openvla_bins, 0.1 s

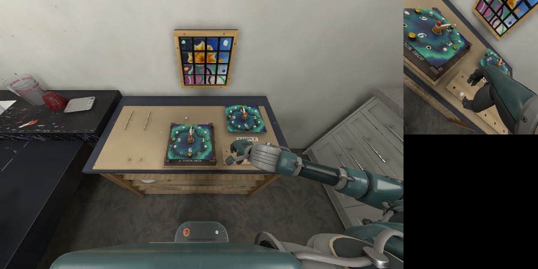R 160 103 627, 0 59 81, -17 -80 58, 43, tips 15 20 124, 24 77 125, 6 79 125, -10 40 66, -22 40 59. Base. Head 0 54. Camera 1456, 0 -59 -81

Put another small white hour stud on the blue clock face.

128 129 130 128 130 130 86 128 125 128 128 130 128 128 126 128 128 128 128 128 128 128 128 128 128 128 128
